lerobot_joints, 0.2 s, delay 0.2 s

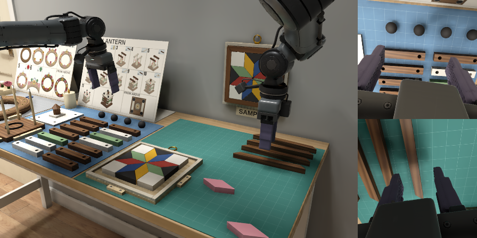R joints -7 49 -14 93 -69 -41 172, 308 -409 875, 0 1 -100, -100 -9 0, 48. L joints -22 7 -12 118 -4 -86 11, 326 186 940, 16 -1 -99, -11 -99 0, 94. Torso joints 788. Base. Camera -453 -603 1219, 80 49 -35, 52 -85 -1
{"right_j1.pos": -7.3, "right_j2.pos": 48.9, "right_j3.pos": -14.4, "right_j4.pos": 92.9, "right_j5.pos": -68.5, "right_j6.pos": -41.3, "right_j7.pos": 172.5, "right_grip.pos": 51, "left_j1.pos": -22.1, "left_j2.pos": 6.7, "left_j3.pos": -11.8, "left_j4.pos": 117.8, "left_j5.pos": -4.2, "left_j6.pos": -85.7, "left_j7.pos": 11.4, "left_grip.pos": 100, "t1.pos": 788.1, "forward.pos": 0.0, "left.pos": 0.0, "turn_left.pos": 0.0}

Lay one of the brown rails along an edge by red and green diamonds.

{"right_j1.pos": -6.8, "right_j2.pos": 47.0, "right_j3.pos": -12.1, "right_j4.pos": 91.0, "right_j5.pos": -69.5, "right_j6.pos": -42.9, "right_j7.pos": 172.3, "right_grip.pos": 51, "left_j1.pos": -22.1, "left_j2.pos": 6.7, "left_j3.pos": -11.8, "left_j4.pos": 117.8, "left_j5.pos": -4.2, "left_j6.pos": -85.7, "left_j7.pos": 11.4, "left_grip.pos": 100, "t1.pos": 788.3, "forward.pos": 0.0, "left.pos": 0.0, "turn_left.pos": 0.0}
